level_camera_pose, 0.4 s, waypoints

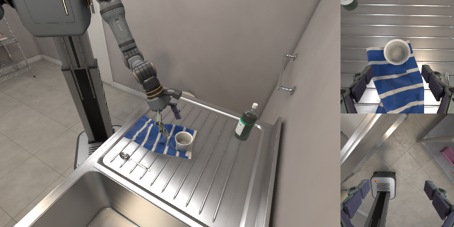R -540 400 278, 0 100 0, -96 0 -28, 106. L 36 506 494, 46 85 -24, -45 -1 -89, 97. Camera 601, 3 67 75, 100 -5 0
R365600319500600500404500472106 L509627374546585476455499411097

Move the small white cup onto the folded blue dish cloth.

L511626372551582472452500413097
